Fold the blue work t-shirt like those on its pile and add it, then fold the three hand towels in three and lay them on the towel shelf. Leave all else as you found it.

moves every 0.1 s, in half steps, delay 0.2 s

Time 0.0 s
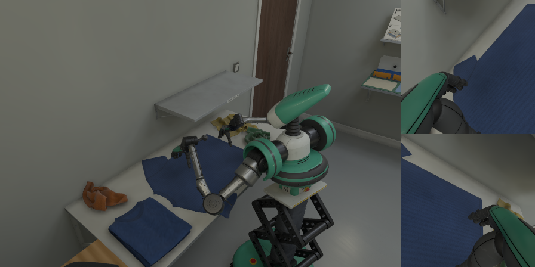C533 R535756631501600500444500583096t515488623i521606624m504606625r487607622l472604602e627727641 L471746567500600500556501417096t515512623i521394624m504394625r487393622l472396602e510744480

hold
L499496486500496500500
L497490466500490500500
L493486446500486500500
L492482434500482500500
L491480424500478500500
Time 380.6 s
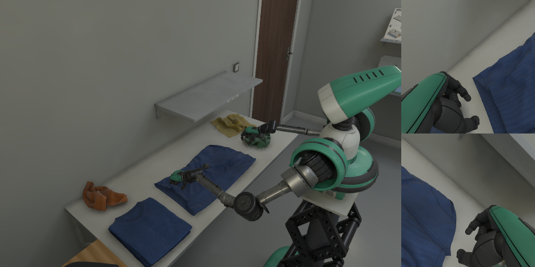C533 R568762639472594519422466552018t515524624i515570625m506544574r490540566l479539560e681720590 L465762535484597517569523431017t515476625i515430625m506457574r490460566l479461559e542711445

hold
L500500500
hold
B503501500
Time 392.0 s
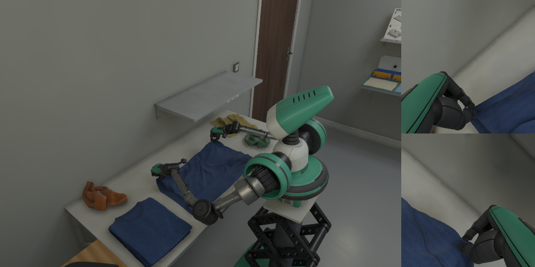C533 R515771659469593519421464549000t515536625i517551626m506544565r490541558l479541552e629746616 L436772564482596519565526429000t514463625i517449625m506456563r491459557l478458552e501739465

R540452478507500511500r499501499 L529460463504500502500r500498499e503476446
R525472488r499501499 L518478476
R510490495
R500500500500500500500r500501499 L500502500500500500500
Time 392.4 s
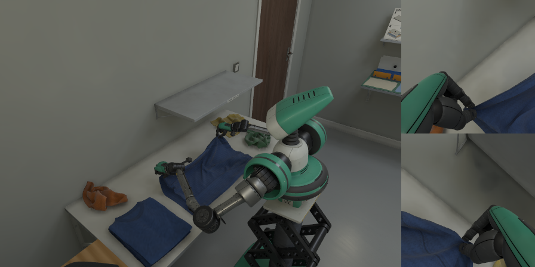C533 R524760654460588525425453547000t515536625i517551626m506545562r490542557l478542551e643744616 L442762556479595523564531430000t514463625i517449625m506455563r490458556l478458551e502735452

hold
R500500500
hold
Rr500501500
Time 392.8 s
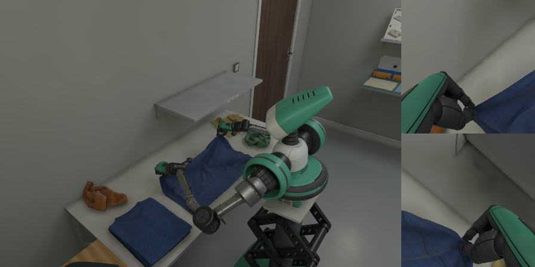C533 R524760654460588525425453547000t515536625i517551626m506545562r490543556l478542551e645744616 L442762556479595523564531430000t514463625i517449625m506455563r490457556l478458551e502734450

hold
hold
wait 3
R511484493 L507492493
R523468484500500502500 L517482484502502502500
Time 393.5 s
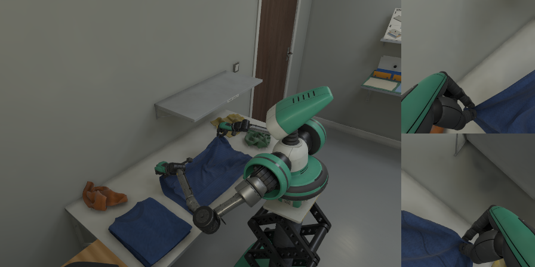C533 R524760654460588525425453547000t515536625i517551626m506545562r490543556l478542551e645744616 L443762556479595523564531430000t514463625i517449625m506455563r490457556l478458551e502734450

R534452477502500502500 L526474478504502504500
R542444472502500504500 L532468475504500504500
R545434468 L536466471504500504500
R547432466500500504500 L535462469504500504500
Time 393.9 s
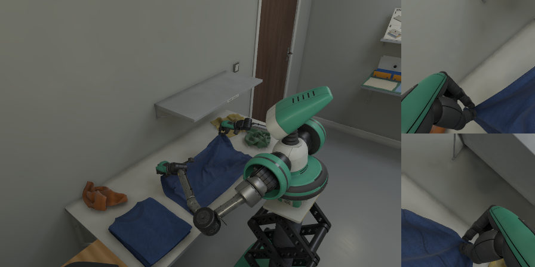C533 R528754651459588525426452546000t515536625i517551626m506545562r490543556l478542551e649742617 L445759553478594524563533430000t514463625i517449625m506455563r490457556l478458551e502733446

R549428466502500504500 L537462469505500506500
R551428465 L537462469505500506500
R547432468502500502500 L535466469504500504500
R544438470e547440504 L532468473504500502500
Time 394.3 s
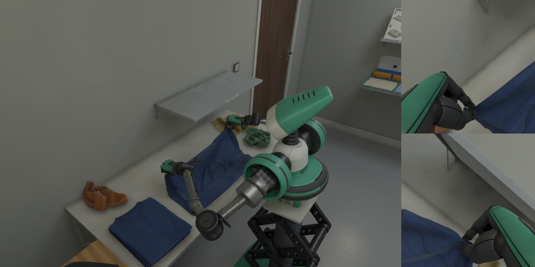C533 R538740644457586527427449546000t515536625i517551626m506545562r490543556l478542551e659735618 L453751547475593527562537431000t514463625i517449625m506455563r490457556l478458551e505726436

R536448475500500502500 L526474478504500502500
R526458482500500502500 L520478482504500502500
R515478489 L511490491
L504496498
